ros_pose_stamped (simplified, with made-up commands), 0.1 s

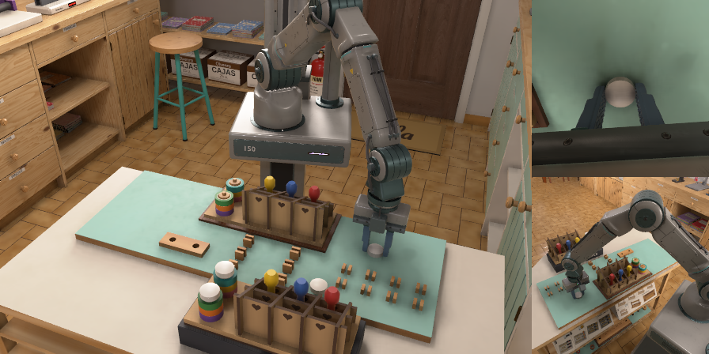R 534 282 833, 0 0 -100, 23 97 0, 35. Base. Camera 1424 162 1592, -83 -12 -55, -14 99 0
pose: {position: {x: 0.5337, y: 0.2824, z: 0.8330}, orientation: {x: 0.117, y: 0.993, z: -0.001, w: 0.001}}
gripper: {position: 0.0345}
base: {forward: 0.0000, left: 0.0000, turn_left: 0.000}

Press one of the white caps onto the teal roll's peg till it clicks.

pose: {position: {x: 0.5330, y: 0.2805, z: 0.8618}, orientation: {x: 0.117, y: 0.993, z: 0.000, w: 0.002}}
gripper: {position: 0.0245}
